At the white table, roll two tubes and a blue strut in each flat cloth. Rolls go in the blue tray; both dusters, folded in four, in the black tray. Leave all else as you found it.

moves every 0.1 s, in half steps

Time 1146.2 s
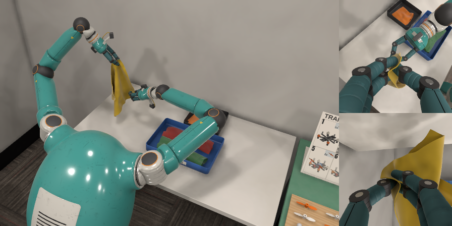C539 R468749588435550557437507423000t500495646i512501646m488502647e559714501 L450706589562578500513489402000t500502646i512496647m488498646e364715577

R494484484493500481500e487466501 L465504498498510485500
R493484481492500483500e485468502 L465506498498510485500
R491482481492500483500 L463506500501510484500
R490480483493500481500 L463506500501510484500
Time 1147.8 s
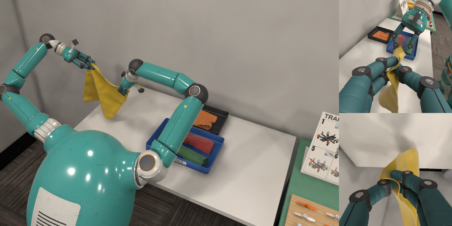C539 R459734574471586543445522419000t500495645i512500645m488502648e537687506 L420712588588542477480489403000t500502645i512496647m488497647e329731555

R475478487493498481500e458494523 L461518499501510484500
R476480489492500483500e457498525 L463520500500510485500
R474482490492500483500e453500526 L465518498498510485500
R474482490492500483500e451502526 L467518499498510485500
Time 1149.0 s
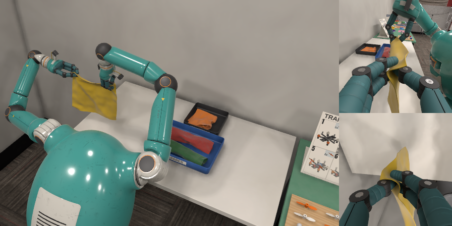C539 R443724568501595530455527415000t500495645i512500645m488502648e507685517 L400723587591513460460497408000t500502645i512496647m488497647e330760554

R481494495496500491500 L484512499500506492500
R484494498496500493500 L485510500500504492500
R487496501498500493500 L487508501500502494500
R490496499499500496500 L492508500499502496500
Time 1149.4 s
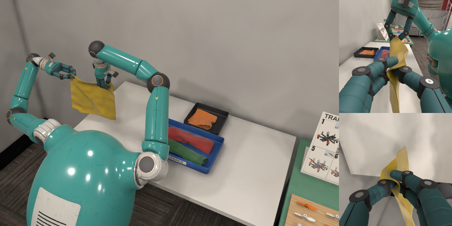C539 R440723568506596528456528414000t500495645i512500645m488502648e500684517 L396725587590508457457499410000t500502645i512496647m488497647e331764553

R494498498499500498500 L494506498
R496500499499500498500 L496502499501502498500
hold
hold
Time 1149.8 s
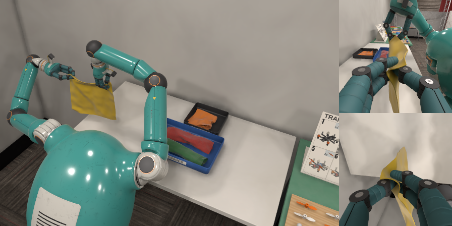C539 R439722567508596527457528414000t500495645i512500645m488502648e498684517 L395725587590507456456500410000t500502645i512496647m488497647e332765553

hold
hold
hold
hold
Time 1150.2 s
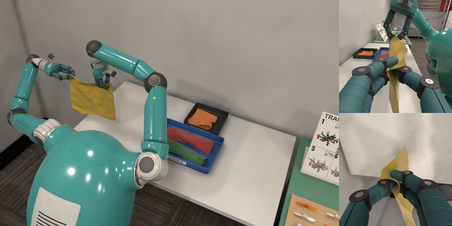C539 R439722567508596527457528414000t500495645i512500645m488502648e498684517 L395725587590507456456500410000t500502645i512496647m488497647e332765553

hold
R500504500 L500506500
R502510499 L499512502500498500500
R504514499498500501500 L501516502
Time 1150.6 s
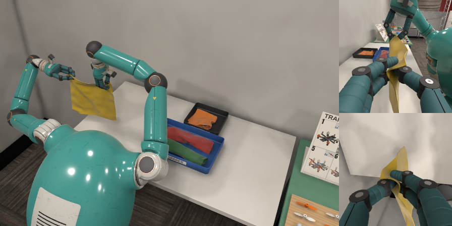C539 R439723567508596527457528414000t500495645i512500645m488502648e498685517 L395727587590507457457500410000t500502645i512496647m488497647e332765553

R506516502 L501516502
R506516502498500501500 L503516503500498500500
R506516502 L503516503
R506516502498500501500 L503516503
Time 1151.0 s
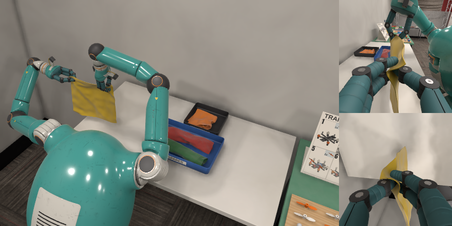C539 R440727567507596526456526414000t500495645i512500645m488502648e500686519 L396730587590507458458500409000t500502645i512496647m488497647e332768552

R506516502 L503516505500498500500
R505514504 L502516507
R505514505498500501500 L502516507500498500500
R504516507 L504516509500496500500
